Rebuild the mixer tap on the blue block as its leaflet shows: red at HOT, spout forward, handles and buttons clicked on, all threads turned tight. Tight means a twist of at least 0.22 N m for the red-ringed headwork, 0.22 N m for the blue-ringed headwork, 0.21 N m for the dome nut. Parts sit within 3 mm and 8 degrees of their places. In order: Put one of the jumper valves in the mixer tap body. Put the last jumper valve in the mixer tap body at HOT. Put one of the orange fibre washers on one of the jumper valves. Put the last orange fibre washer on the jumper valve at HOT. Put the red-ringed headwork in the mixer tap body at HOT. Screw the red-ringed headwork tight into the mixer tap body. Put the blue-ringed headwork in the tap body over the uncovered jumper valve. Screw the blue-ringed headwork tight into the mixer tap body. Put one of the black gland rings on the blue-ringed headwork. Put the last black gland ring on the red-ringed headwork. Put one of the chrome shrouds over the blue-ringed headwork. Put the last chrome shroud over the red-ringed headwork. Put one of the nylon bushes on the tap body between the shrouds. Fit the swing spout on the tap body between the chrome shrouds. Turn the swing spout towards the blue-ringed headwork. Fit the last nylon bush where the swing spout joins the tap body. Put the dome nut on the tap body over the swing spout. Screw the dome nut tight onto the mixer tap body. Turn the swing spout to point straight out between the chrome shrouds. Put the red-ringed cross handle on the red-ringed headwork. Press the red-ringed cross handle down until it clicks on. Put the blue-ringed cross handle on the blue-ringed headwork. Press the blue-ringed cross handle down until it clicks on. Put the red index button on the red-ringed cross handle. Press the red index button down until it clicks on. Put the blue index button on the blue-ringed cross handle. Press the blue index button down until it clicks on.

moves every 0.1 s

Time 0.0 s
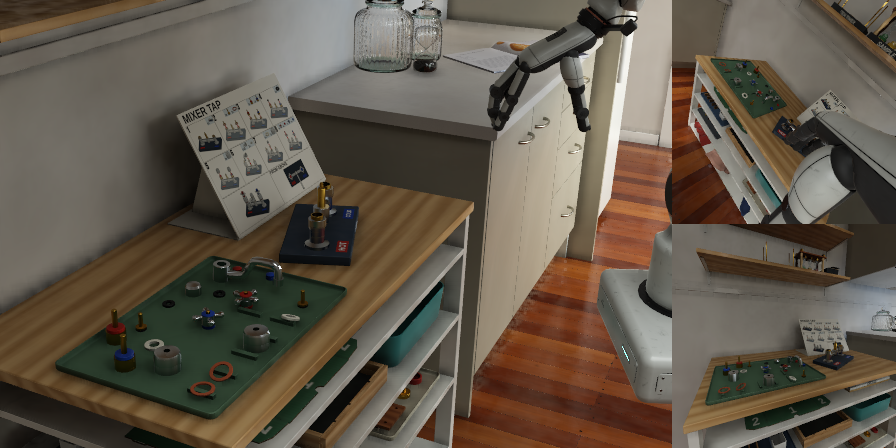C523 R597632684500600500400500504136t521485675i530648677m506649678r482650673l460647646e641537590

R500499499
B502498499
B508492497
B516483493
B524475490
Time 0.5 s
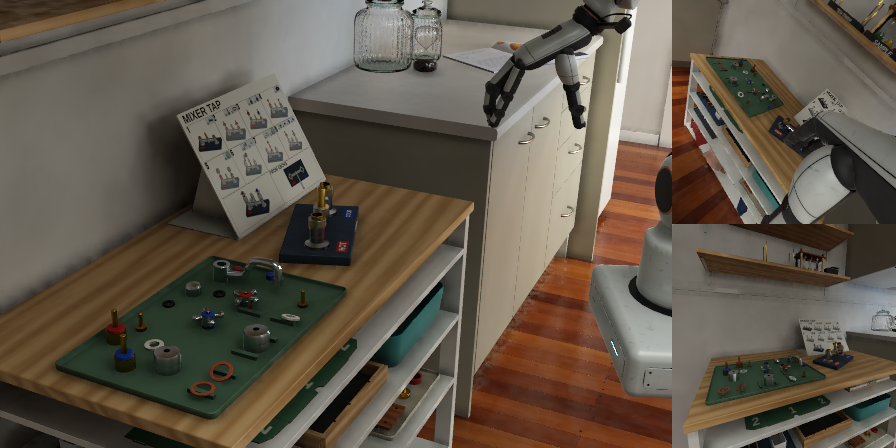C523 R595631690500600500400500505136t521484675i530648677m506649678r482650673l460647646e638537593

B531468487
R498501501 B536462484
B539457482
B542454481
B544453481
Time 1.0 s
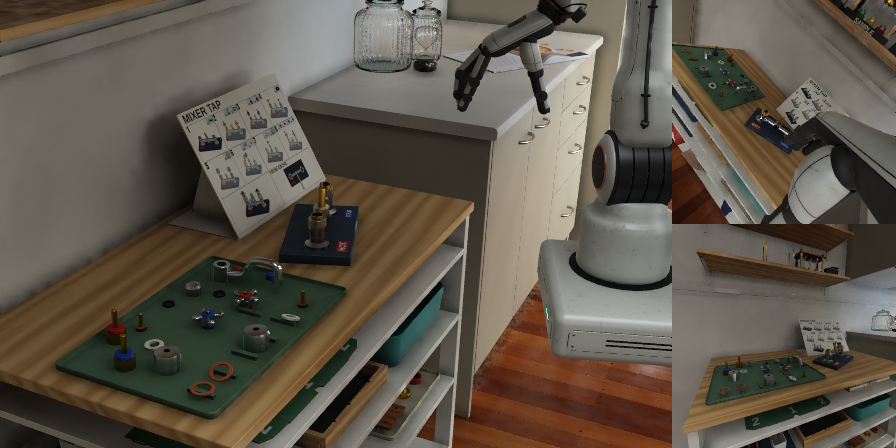C523 R582632718500600500401500512136t521484675i530648677m506649678r482650673l460647646e620537617

B545453480
B543454481
B540457482
B536462484
B530468487
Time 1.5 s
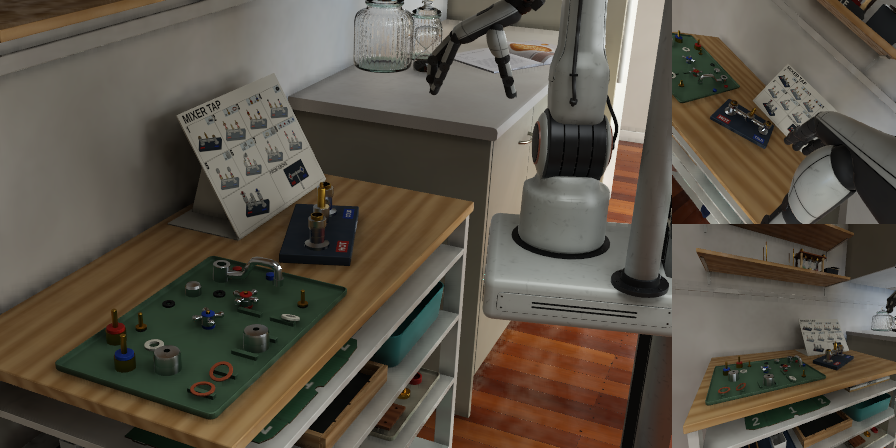C523 R571632747500600500402500518136t521484675i530648677m506649678r482650673l460647646e602537645

B524474490
B516482493
B509491496
hold
hold
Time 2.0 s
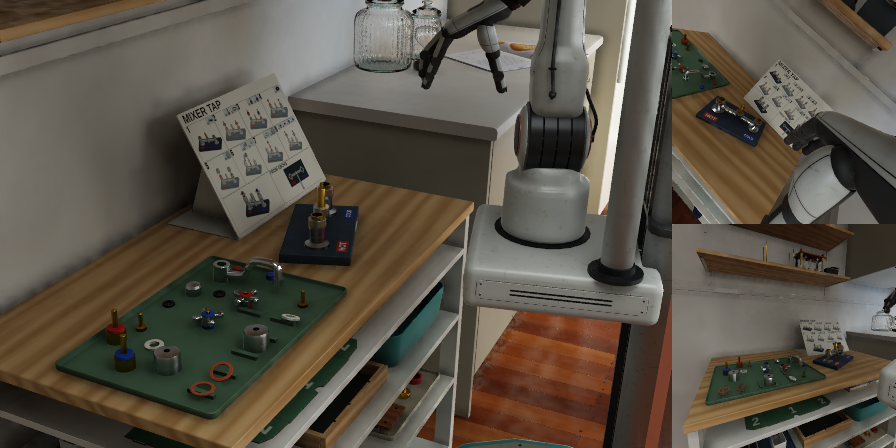C523 R569632755500600500402500520136t521484675i530648677m506649678r482650673l460647646e596537655

hold
hold
hold
hold
hold
R500502499
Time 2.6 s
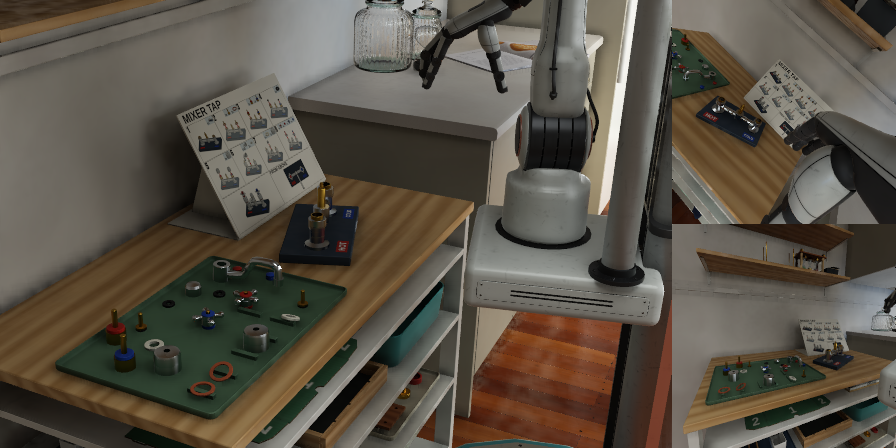C523 R569632755500600500402500520136t521484675i530648677m506649678r482650673l460647646e596537655

R500507499e500507500
R500512499e500514500
R499516499e500519500
R499520500e500520500
R500525500e500521501
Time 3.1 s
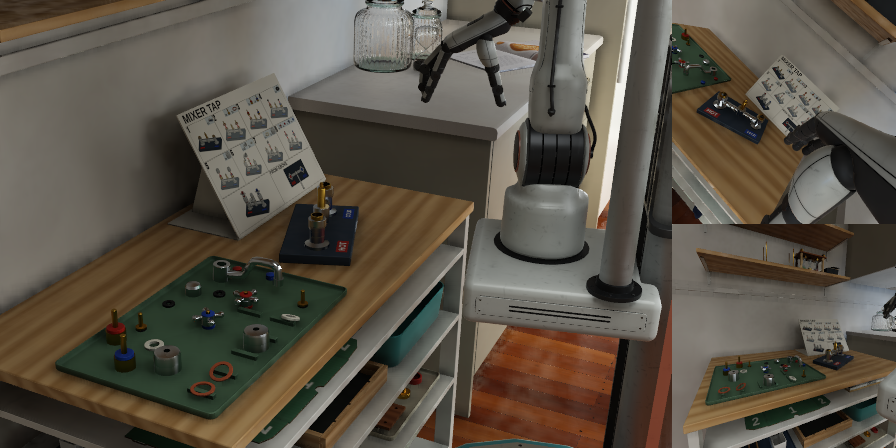C523 R569641755500600500402500520136t521484675i530648677m506649678r482650673l460647646e596545655

R500525499e500521501
R500522499e500521500
R499519499e500520499
R500519499e500520500
R500520499e500520500
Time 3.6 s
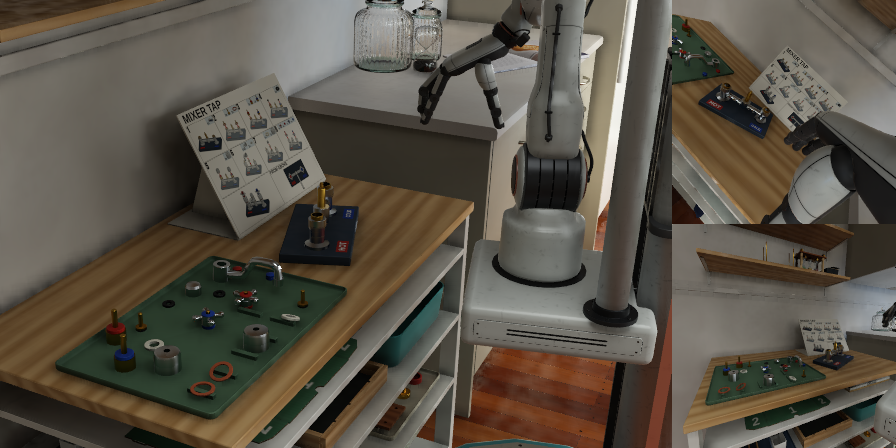C523 R569653755500600500402500520136t521484675i530648677m506649678r482650673l460647646e596556655

R500519500e500520500
R499520500e500521500
R499519499e500521500
R500520499e500520500
R500519499e500520500
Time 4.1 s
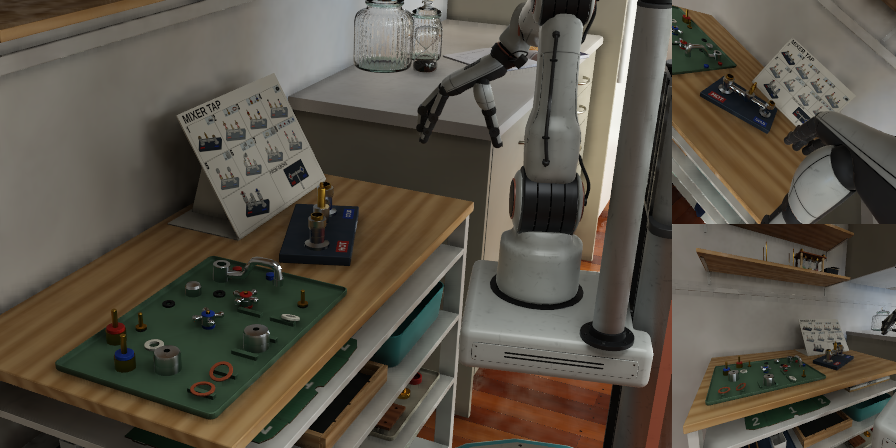C523 R569664755500600500402500520136t521484675i530648677m506649678r482650673l460647646e596567656

R500520499e500520500
R500518499e500520500
R500519500e500520500
R499519500e500520500
R499519499e500520500
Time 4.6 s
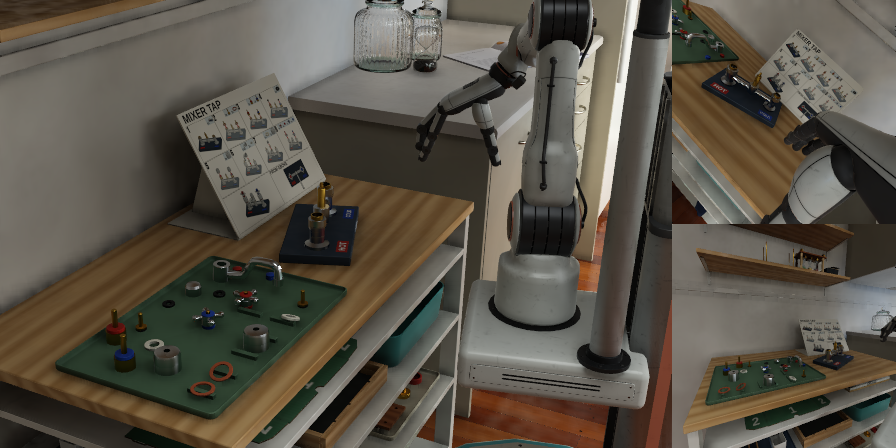C523 R569675755500600500402500520136t521484675i530648677m506649678r482650673l460647646e596578656

R500519499e500520500
R500519499e500520500
R500520500e500520500
R500519500e500520500
R500518499e500520499
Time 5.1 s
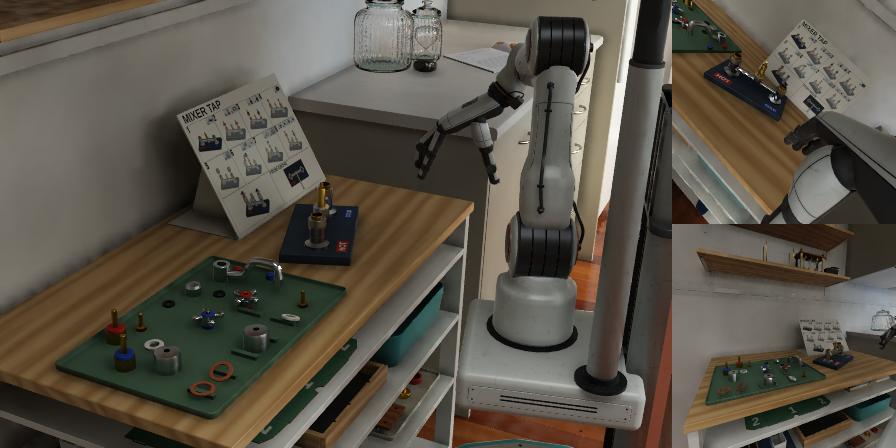C523 R569686755500600500402500520136t521484675i530648677m506649678r482650673l460647646e596589656

R499514499e500520498
R499509499e500515498
R500504500
hold
hold
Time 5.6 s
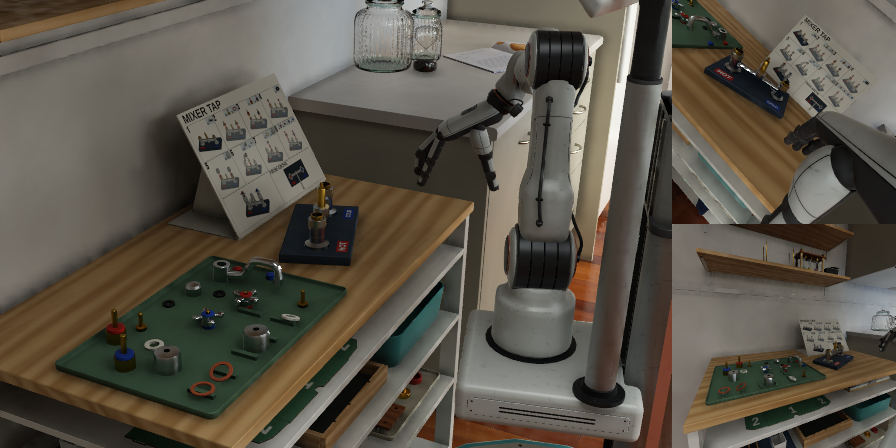C523 R569689755500600500402500520136t521484675i530648677m506649678r482650673l460647646e596595655

hold
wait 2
Ri498500500m500482499r500493501l500499500
Ri495500500m500444486r500461498l502479508
Ri493500499m502421452r502417467l507436502
Ri494500499m503437433r503419431l510413468
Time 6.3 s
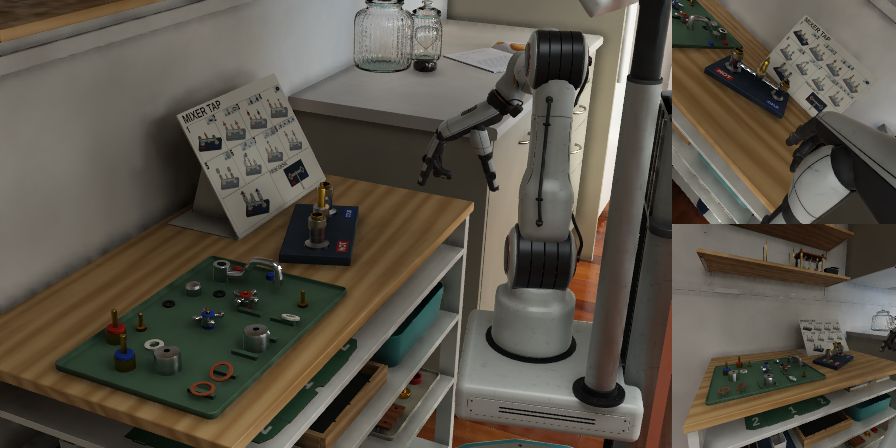C523 R569689755500600500402500520106t521485675i524648676m507576646r484581655l465599653e596595655

Rm503471446r502456431l507435435
Rr501490462l503476441
Rm500499493l500500469
Rm500500498r501500497l501500494
Rr501500497l501500497
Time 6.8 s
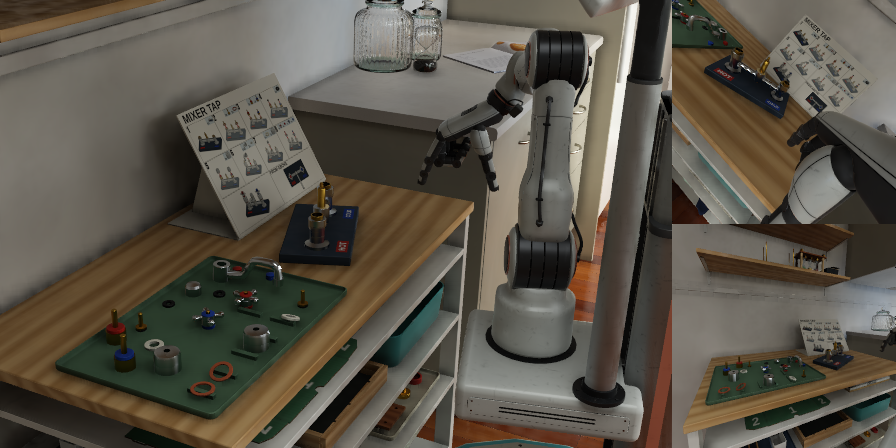C523 R569689755500600500402500520099t521484675i522648676m509562606r486557599l470554587e596595655

Rr501500497
Ri500498501r500500495l500501498
R498494497t500506501i500487502
R495485495t500511501i500481502
R485481488t500512501
R473484479t500513500i500489500
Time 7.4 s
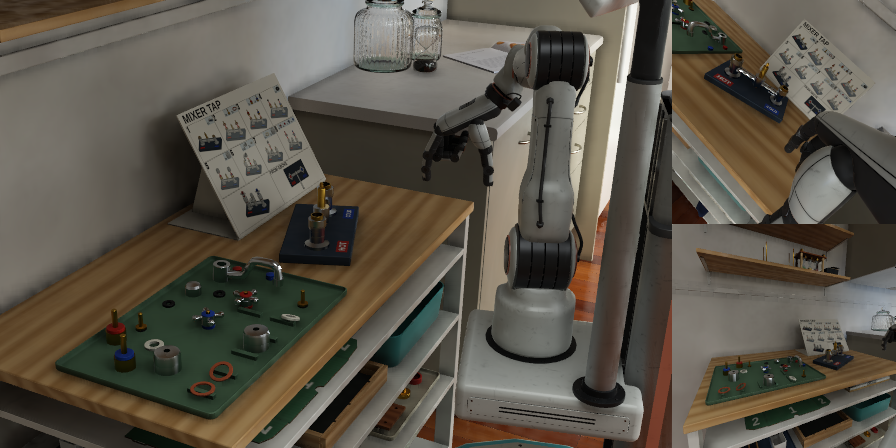C523 R566684753500600500402500520080t522495676i522630678m509562606r486557594l470555585e595594651

R464489471t500513500i500488500
R461492468t500512500i500488500
R459495466t500513500i500488498
R458496466t500512500i500488490
R459498467t500510499i501488483
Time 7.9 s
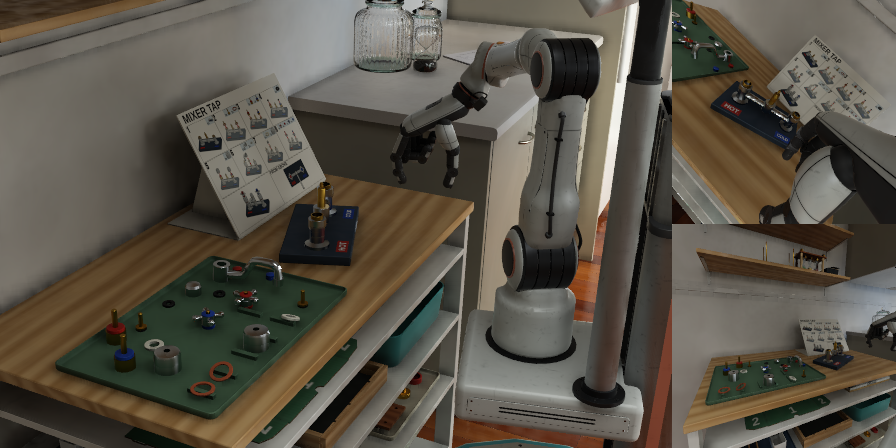C523 R545680735501600500402501520050t522515677i522610675m509562606r486557594l470555585e596594634

R459498467t500509494i502489481
R459499467t500510487i502490489
R459500467t500509484i501490496
R459500467t500504490i501494499
R458500467t501506490i500495499
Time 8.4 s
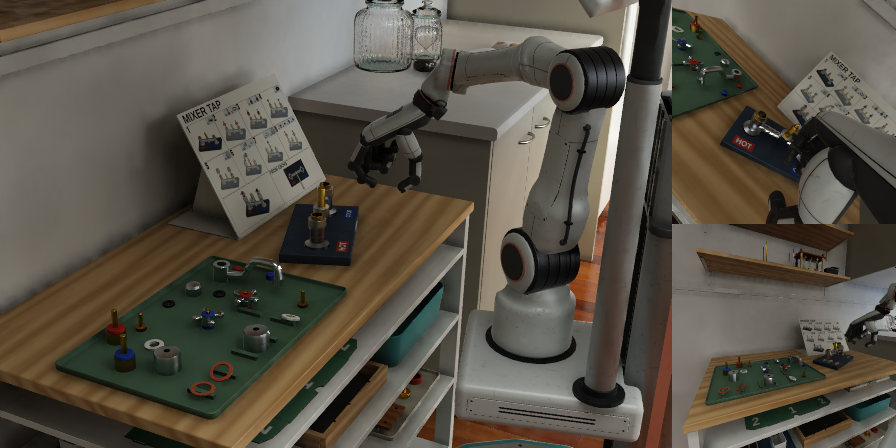C523 R523680716501600500402501520027t522529661i524594657m509562605r486557594l470555585e603596625

R458501467t502510494i500497500
R459501467500500501500t502510495i500498500
R459502467t501508499
R459502467t500500499i501495498m500500499r500500499l500500499
R459502467t500506497i502488495m500500496r500500496l501501497
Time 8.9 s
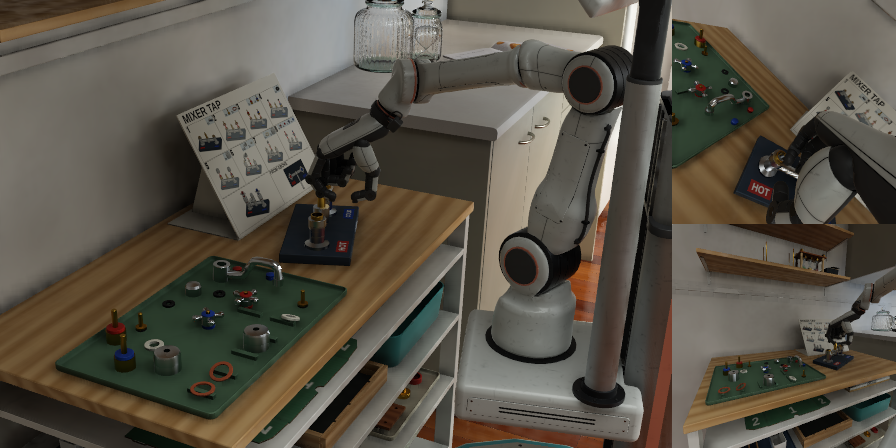C523 R501681698502600501402501520014t524541655i525591656m509561605r486557594l470555584e609596628

R458502467t501502500i500500501m500500501r500501500l501500500
R458503468t501506499i500498499m500501500r500500499l501500500
R458503467t501499502i499507503m500501503r500500502l500500502
R459503468500501502500t500499501i499504501
R458504468l500500501
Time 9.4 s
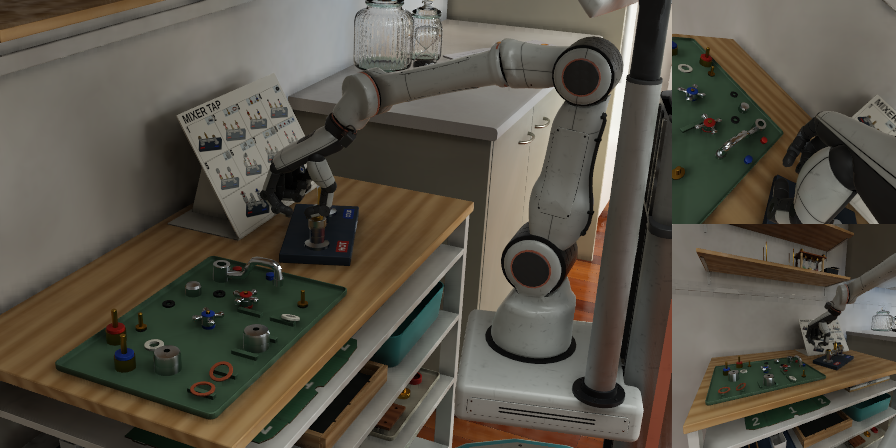C523 R479682679501600501402501521011t525543654i525590656m509562605r486557593l470556584e604594637

R458504468
R459504467t500499500
R459504467
R459505468
R459506469
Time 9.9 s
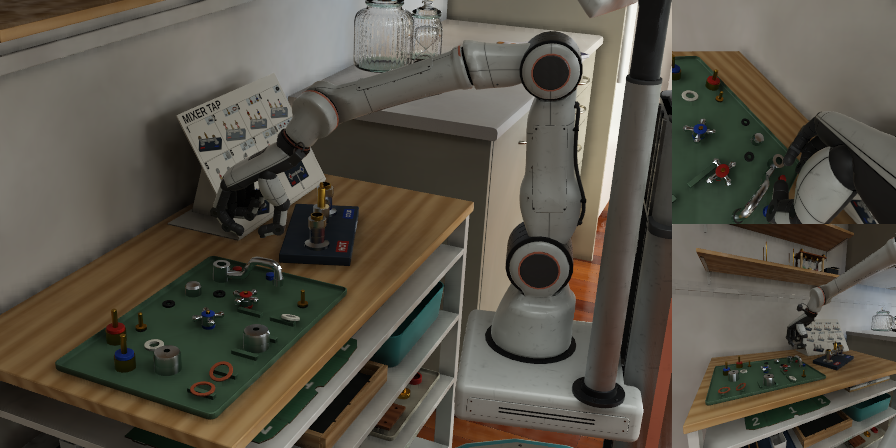C523 R457685660501600501402500521013t525542654i524591657m509562606r486557594l470555585e589594642

R458506468
R458506467500500501500
R459506468
R459508469
R459508469
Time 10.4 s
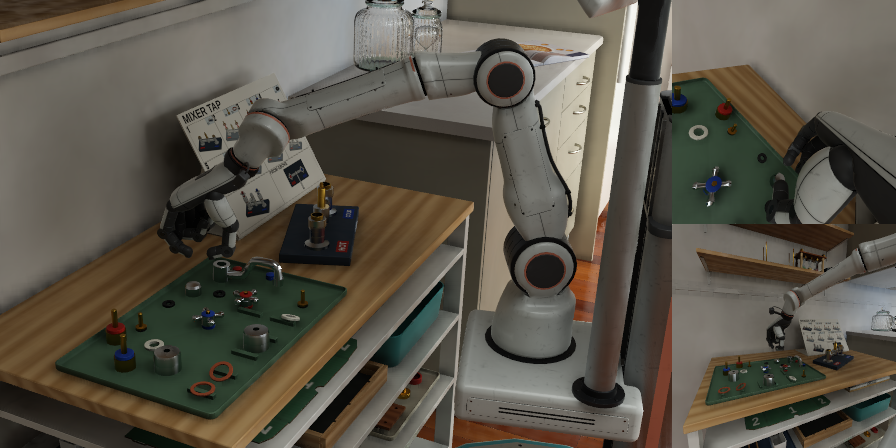C523 R435688642501600501402501521013t525542654i524591657m509562606r486557594l470555585e568598641

R459509468
R459510469
R462513471
R467515475
R477516483
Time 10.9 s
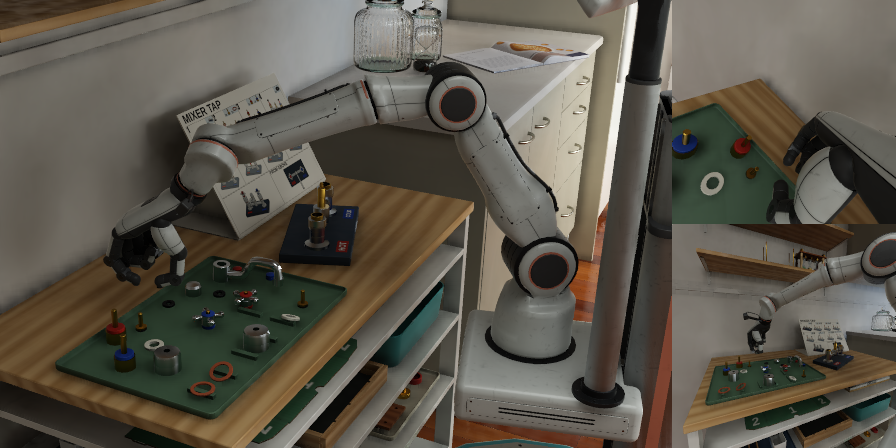C523 R415695624501600501402501521013t525542654i524591657m509562606r486557594l470555585e548607635

R487517491
R495513498
R499507500
hold
hold
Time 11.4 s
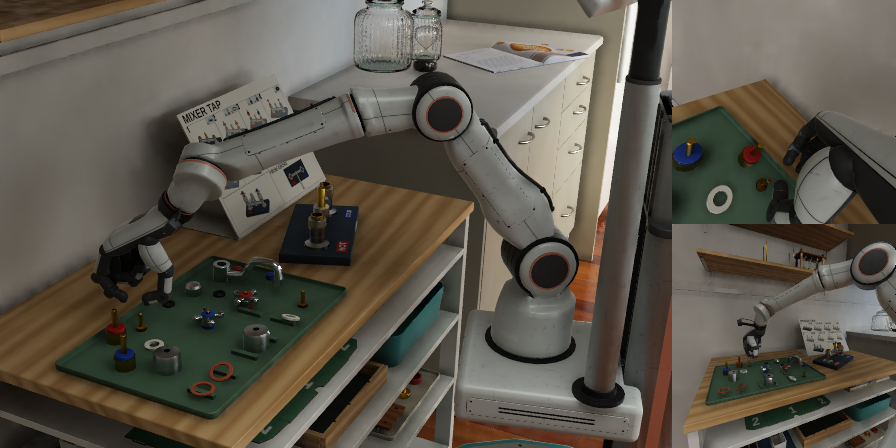C523 R411700621500600500402500521013t525542654i524591657m509562606r486557594l470555585e544610634

hold
hold
hold
R502498502
hold
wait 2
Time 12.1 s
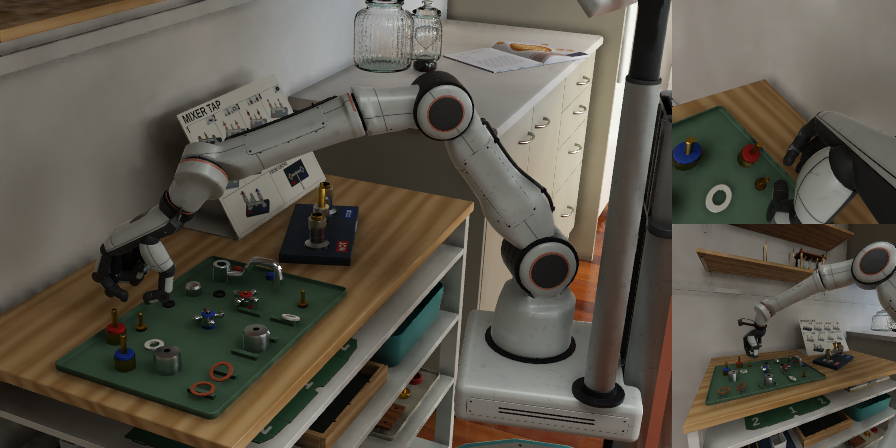C523 R411700622500600500402500521013t525542654i524591657m509562606r486557594l470555585e544610634

R502504495
R503510491499500501500
R503515493
R502515498
R501512500
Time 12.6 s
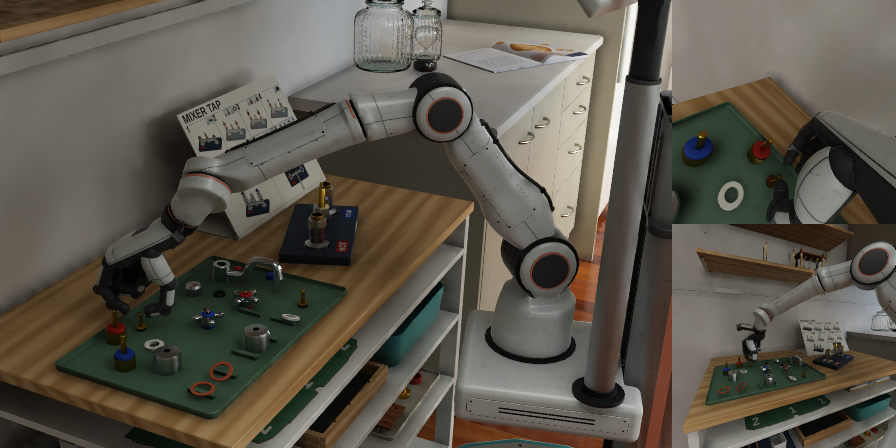C523 R412706619499600500402499521013t525542654i524591657m509562606r486557594l470555585e544610633

R501508500
R501504501
hold
hold
hold
Rt500505500i501495500
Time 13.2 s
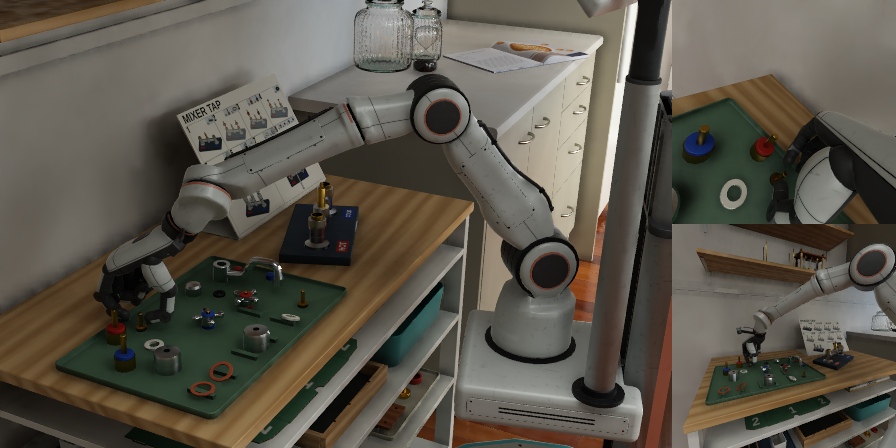C523 R412709619499600499402499521013t525542654i524591657m509562606r486557594l470555585e543611633

hold
Ri501495500
Rt500502500i500495500
Rt500502500i500495500
Rt500502500i500495500
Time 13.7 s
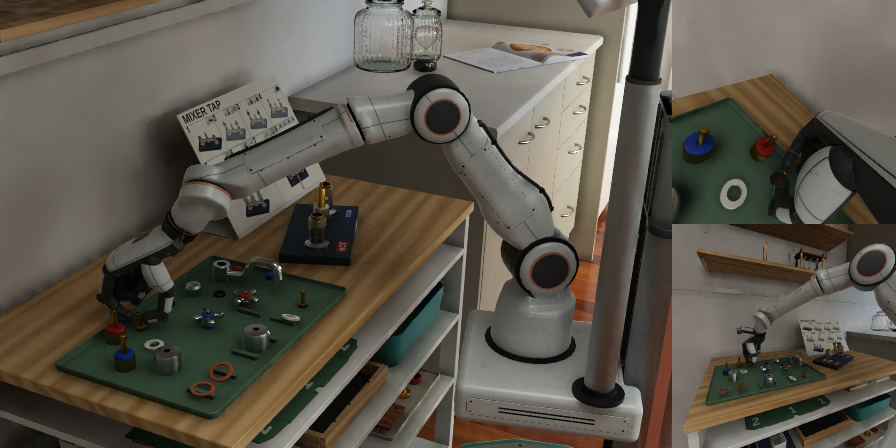C523 R412709619499600499402499521003t525548655i525583657m509562606r486557594l470555585e543611633

Rt500503500i501495500
Rt500504500i501495500
Rt500504500i501495500
Rt500504500i500495500
Rt500500499i500499499
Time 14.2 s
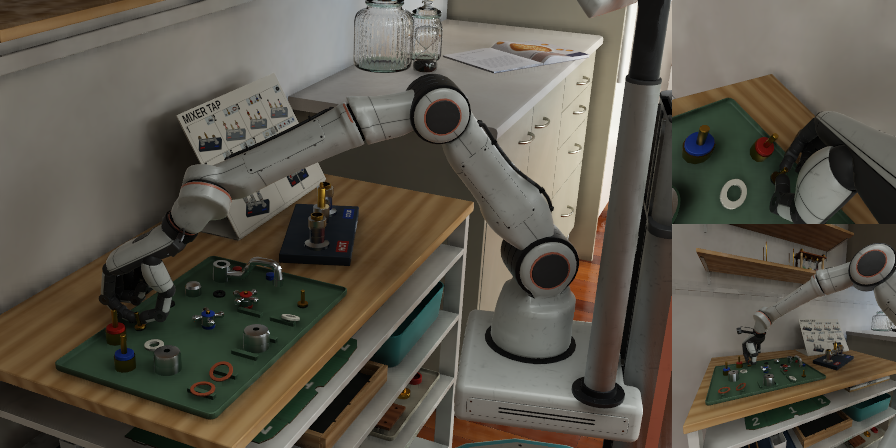C523 R412709619499600499402499521000t524552655i526577658m509562606r486557594l470555585e543611633

Rt500502499i500498498m500500498r500500498l500500498
R501497500t500502498i500497497m500499495r500500496l501500496
R501492500t500504499r500500496
R501488500m500500495r500500496l501501496
R501486501m500500495r500500496l501501496
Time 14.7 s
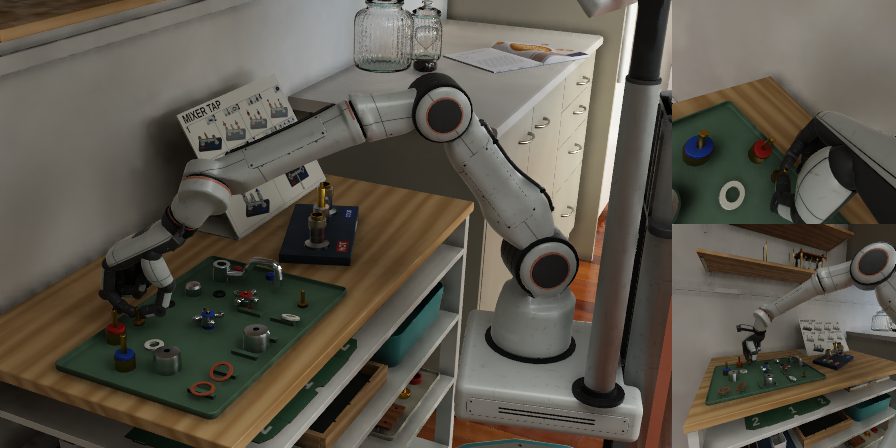C523 R412706619499600499402499521000t524552654i526577656m509562599r486557589l470556579e544610633

R501489501i501497499r500500496
Rm500500496r500501496l500501497
Rm500500496l500501497
Rt501504498i500496499m500501496r499501497
hold
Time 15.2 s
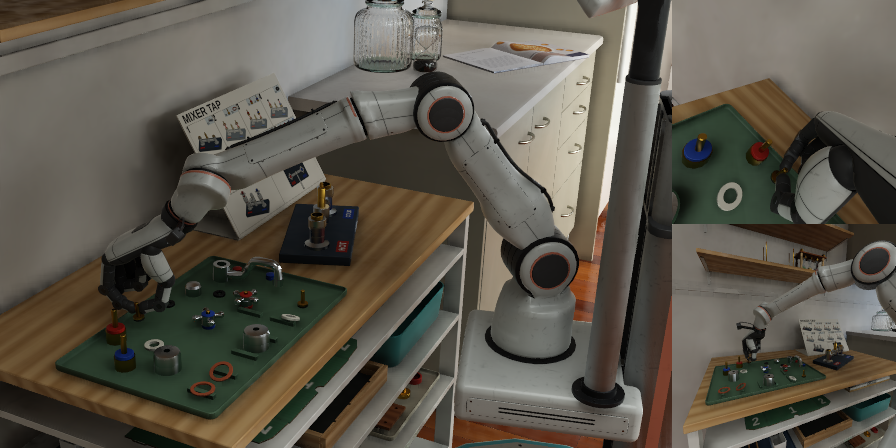C523 R412704619499600499402499521000t524552654i526576657m509562593r486558583l470558575e544610634

R503494503m500501498r499502498l500501499
R506485508
R512478517
R519477528500499500500
R525479538
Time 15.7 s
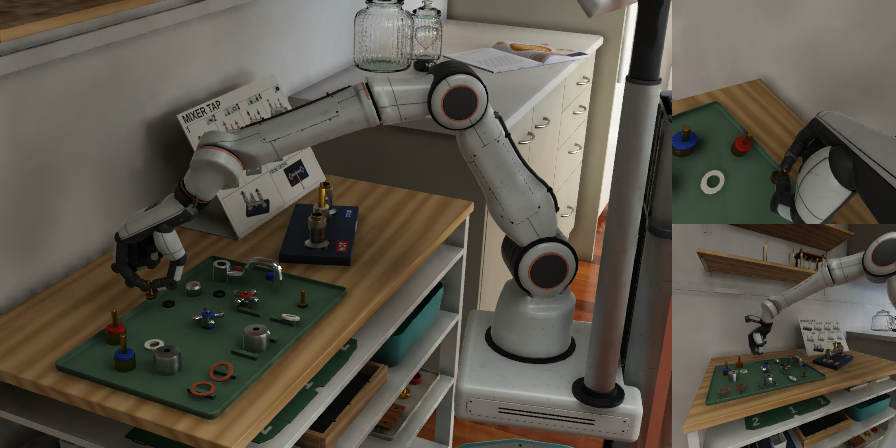C523 R418695628499600500402499520000t524552654i526576657m509563591r486559582l469559574e551606636

R528480542
R529483543
R530484544
R530486544
R530486544
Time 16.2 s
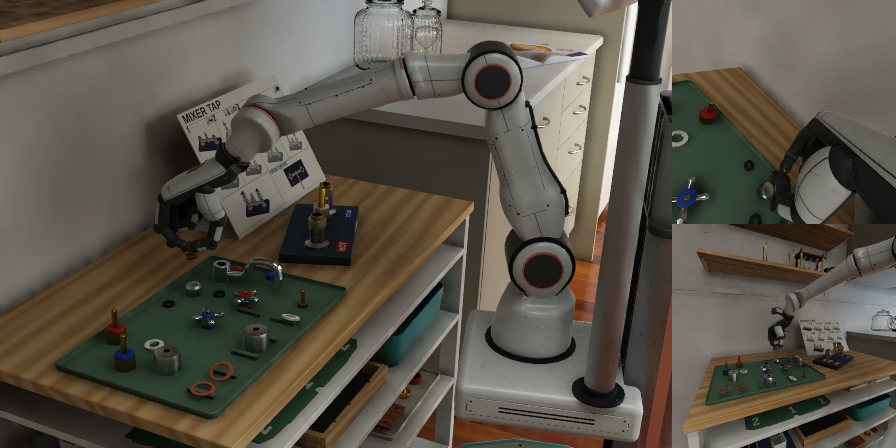C523 R433687652498600499402498520000t524552654i526576657m509563591r486559582l469559574e566598643

R530487544
R530488545
R530489545
R530490545500499499500
R530490544
